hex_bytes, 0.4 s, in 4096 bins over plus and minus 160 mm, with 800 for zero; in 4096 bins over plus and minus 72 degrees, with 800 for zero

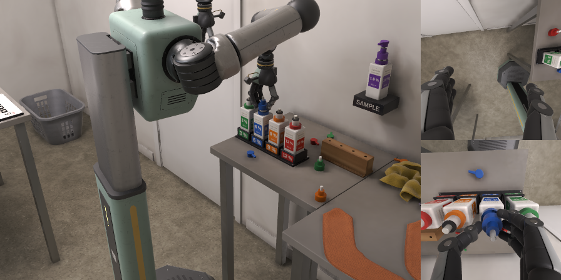R 180 698 1532, 0 100 0, -67 0 74, 31, tips 0 -23 145, 23 19 146, 0 26 147, -23 20 146. L -36 563 1848, 0 100 0, 48 0 -88, 126, tips 0 76 145, 23 -74 147, 0 -74 147, -23 -74 147. Base. Camera 1720, -2 48 88, 100 3 0

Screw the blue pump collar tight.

80D8008087FE803D42E048008227F18007F08018007E67FB8007F0801800800800800800800000800800800800800800800800800800800800800800800
